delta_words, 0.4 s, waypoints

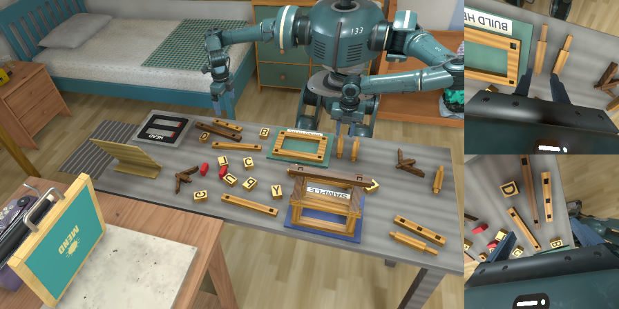R -128 839 1138, 0 100 0, 45 0 89, 110. L 320 898 964, -1 100 0, 95 1 -33, 36. Base. Camera 1001, -8 70 70, 99 12 0

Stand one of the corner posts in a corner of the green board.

R right 0 L right 0 B436512501
